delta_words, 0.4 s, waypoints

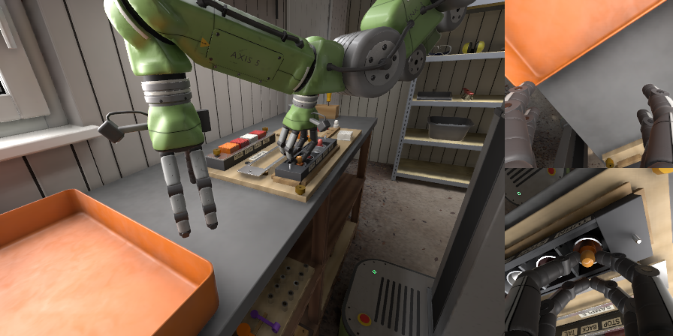R 107 240 614, -11 98 16, -86 -1 -51, 15, tips 18 -16 146, 18 15 145, -18 8 144, -18 -6 143. L -113 185 318, 0 100 0, -38 0 92, 126, tips 18 74 147, 18 -74 147, -18 -74 147, -18 74 147. Base. Camera 1152, -2 40 92, 100 6 0

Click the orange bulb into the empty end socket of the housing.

R left 1 up 4 tipaway 0 open 7t500497500i500503500m500502500r500498500 L right 0 B500500500
